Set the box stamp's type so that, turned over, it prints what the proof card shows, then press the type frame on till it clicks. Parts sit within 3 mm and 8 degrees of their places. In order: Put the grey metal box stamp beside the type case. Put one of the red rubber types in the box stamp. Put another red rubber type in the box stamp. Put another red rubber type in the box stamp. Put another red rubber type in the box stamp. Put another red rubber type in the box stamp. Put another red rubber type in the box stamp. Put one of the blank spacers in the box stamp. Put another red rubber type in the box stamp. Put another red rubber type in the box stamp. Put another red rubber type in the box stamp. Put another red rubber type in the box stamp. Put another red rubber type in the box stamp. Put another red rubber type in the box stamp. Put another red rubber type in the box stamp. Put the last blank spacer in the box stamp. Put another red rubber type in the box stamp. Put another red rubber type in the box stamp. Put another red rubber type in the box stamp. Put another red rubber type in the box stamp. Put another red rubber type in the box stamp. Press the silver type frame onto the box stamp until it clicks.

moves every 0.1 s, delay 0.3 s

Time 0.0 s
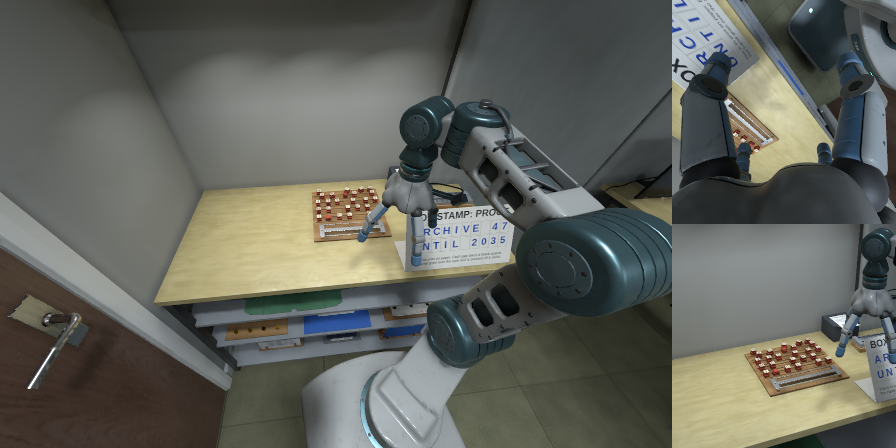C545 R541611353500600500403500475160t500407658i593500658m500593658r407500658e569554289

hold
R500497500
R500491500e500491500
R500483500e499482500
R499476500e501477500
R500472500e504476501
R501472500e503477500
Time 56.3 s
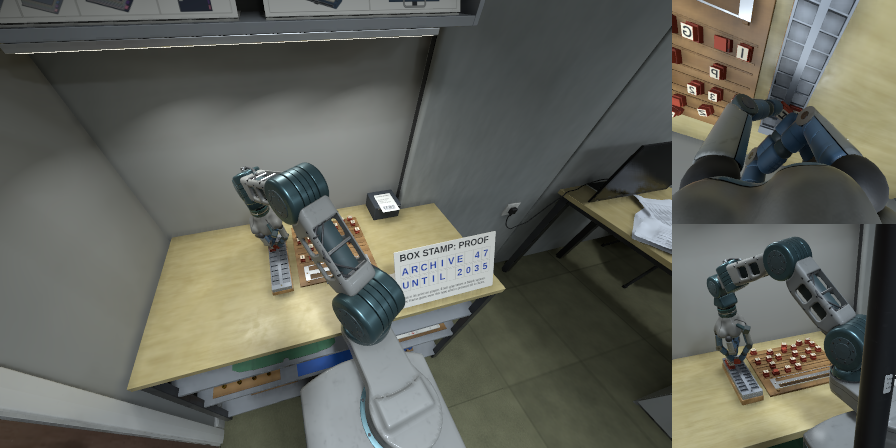C545 R447672393511599503401510513013t500484658i477500597m500516658r515500629e484576344

R498501496499490499500
R499503498499495500500
R499503499500498500500
R500501500500499500500
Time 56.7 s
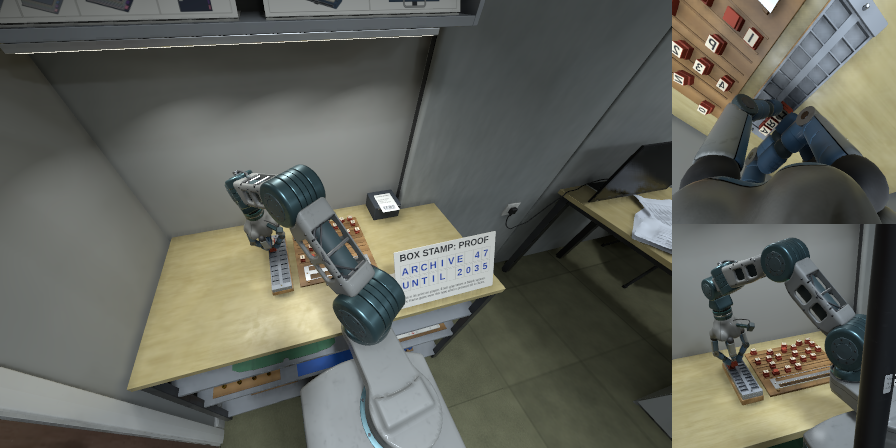C545 R444672390512599503403513479013t500484658i477500597m500516658r515500629e482576342

hold
hold
hold
R500505500
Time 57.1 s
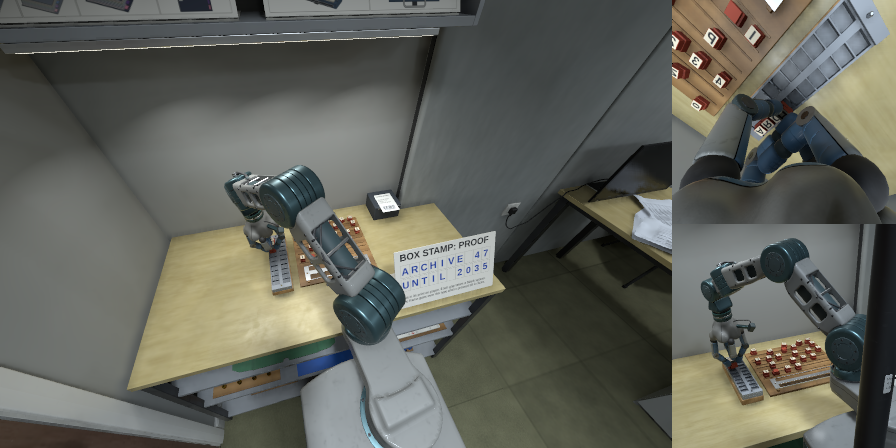C545 R444673389512599503404513474013t500484658i477500597m500516658r515500629e482577342

R499511500500500501500
R498512500
R498509500500500501500
R500506500499500505500
R502504500498500509500
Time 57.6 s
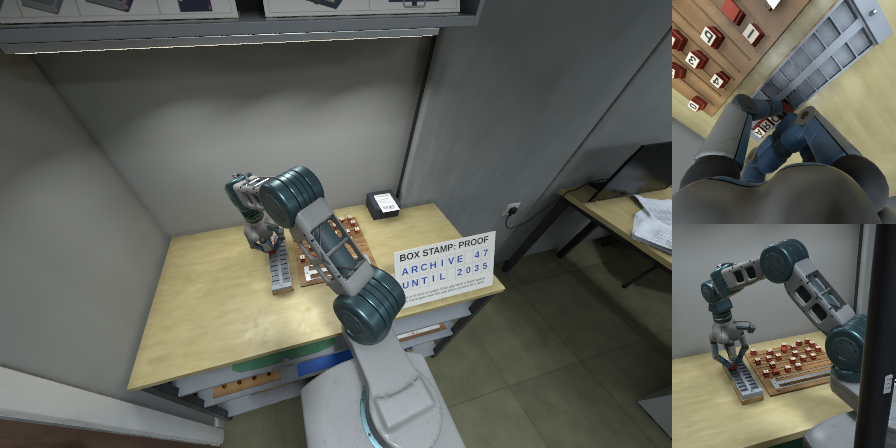C545 R444675389512599503404512474013t500484658i477500597m500516658r515500629e482577343

R503502501498500507500
hold
hold
hold
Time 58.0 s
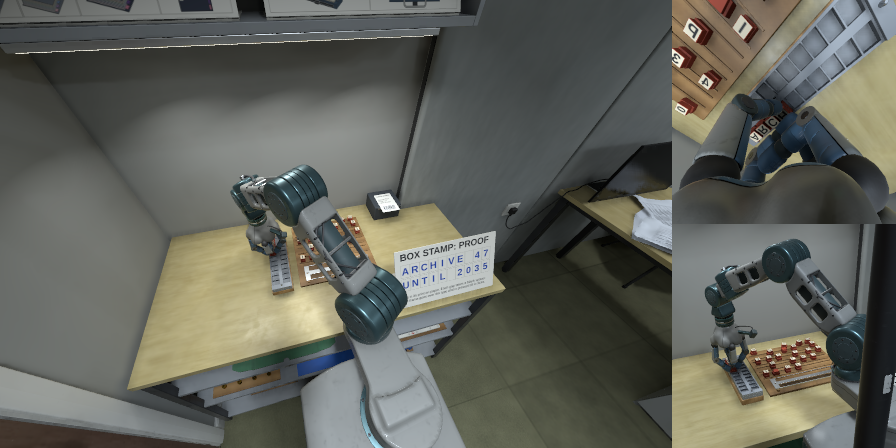C545 R443678389505600502404506474013t500484658i477500597m500516658r515500629e484577344

hold
Rt500489499m500507500
Rt500489498
Rt500490497m500507499
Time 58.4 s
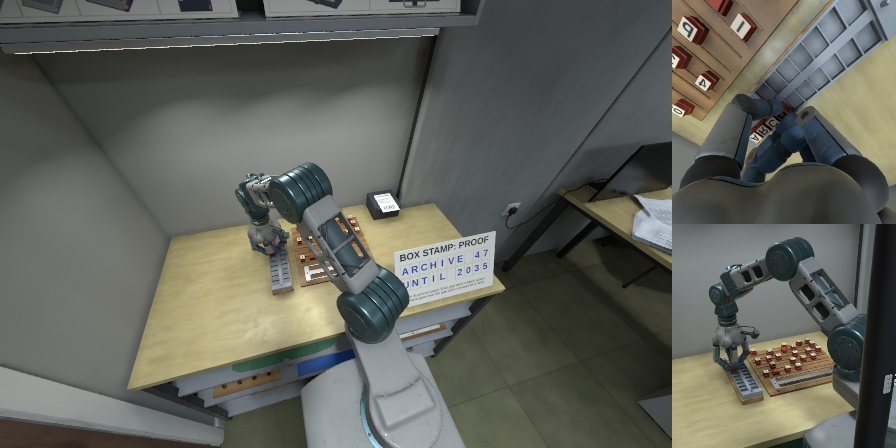C545 R443678390503600501404503474013t500484658i477500597m500516658r515500629e486577345

Rt500497500m500504500
Rt500503501m500501500
Rt500505502
hold
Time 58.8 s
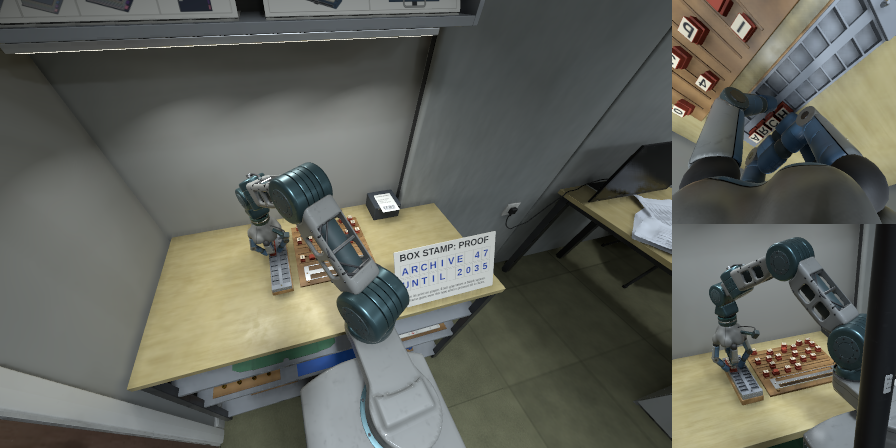C545 R444678390503600501404503474029t500474656i477500597m500521657r515500629e486577345

hold
hold
hold
R500495500
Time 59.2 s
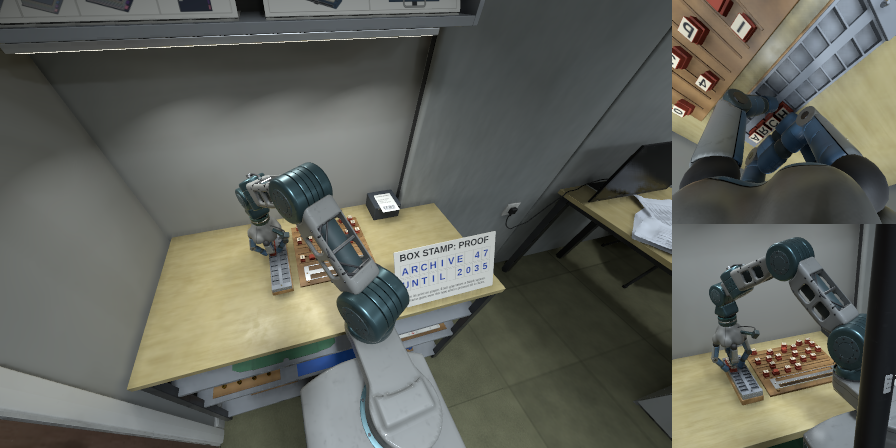C545 R444678390503600501404503474026t500477657i477500597m500523657r515500629e486577345

R500491500
R501490500500502500500
R504492500500506500500
R510495499500516501500
R516498498500526501500
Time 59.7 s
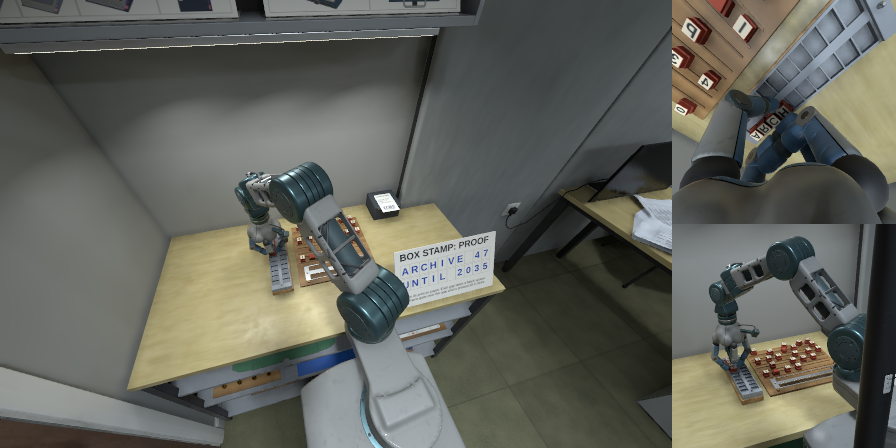C545 R444676390503600501404503474026t500478657i477500597m500523657r515500629e486576344

R524500498501538501500
R530500498501547501500
R533500498500552501500
R534499498500554501500
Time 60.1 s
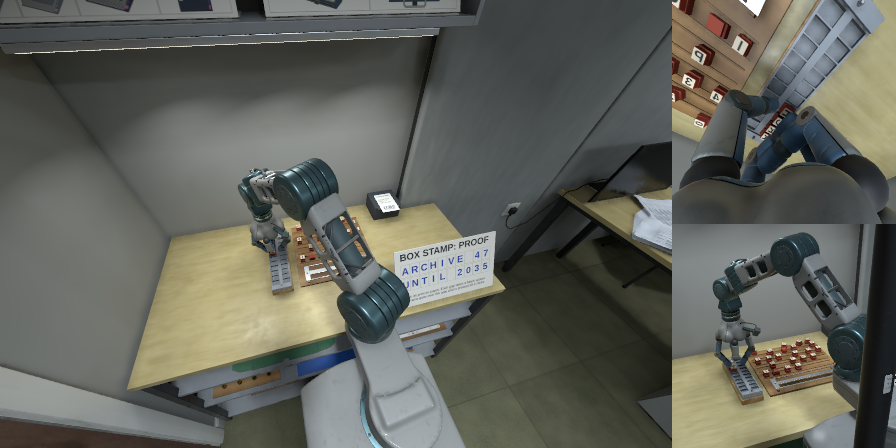C545 R447674389502600501400502495026t500478657i477500597m500523657r515500629e489573343

R532500498500552501500
R529500497500548501500
R523503498500538501500
R517506499499527500500
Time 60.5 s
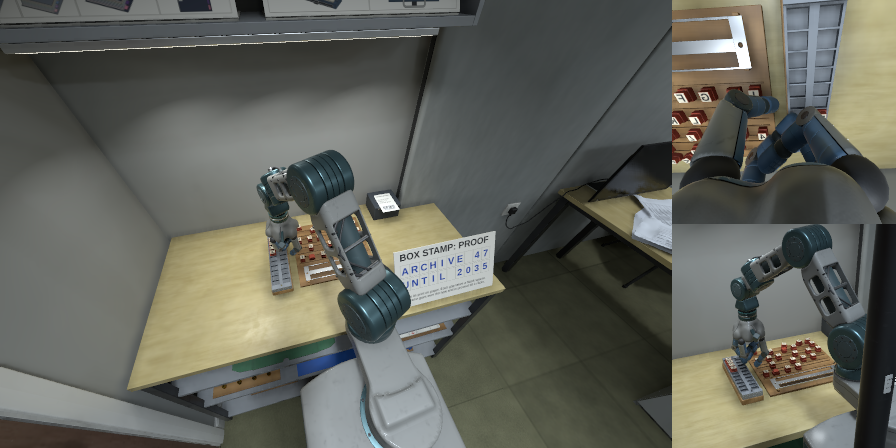C545 R460674388501600501422500563026t500478657i477500597m500523657r515500629e497568342

R509509499499516500500
R504510500500507500500
R501506500
R500502500
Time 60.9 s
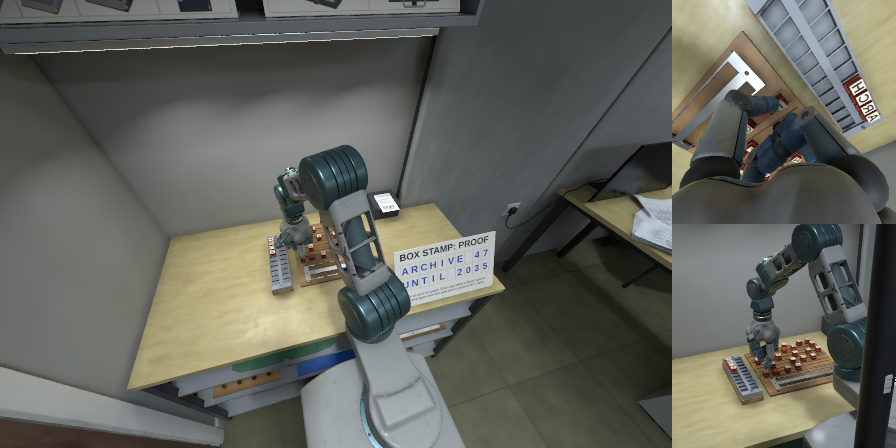C545 R470675388500600500469500595026t500478657i477500597m500523657r515500629e501565341

R500500500
hold
hold
R500506500
R499512500500499500500
